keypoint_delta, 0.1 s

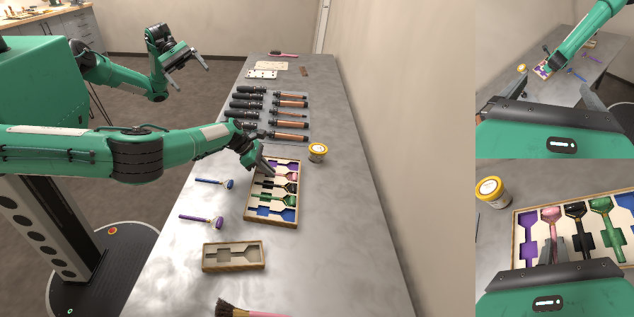R 101 603 673, 68 72 -15, -22 0 -98, 11. L -166 328 855, 59 51 -63, -81 40 -43, 110. Camera 630, -2 63 78, 100 2 0

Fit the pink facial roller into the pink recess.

R500500500498501490502501510 L500500500500500500500500500
